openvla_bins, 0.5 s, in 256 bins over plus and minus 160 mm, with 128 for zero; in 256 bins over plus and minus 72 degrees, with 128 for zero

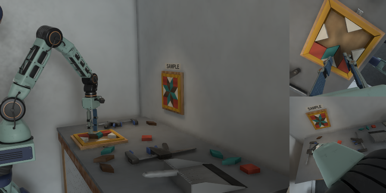R -291 181 1698, 4 99 15, -34 16 -93, 44. Base. Camera 472, -3 -99 -14

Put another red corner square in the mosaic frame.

205 114 113 128 118 126 124 128 128 128
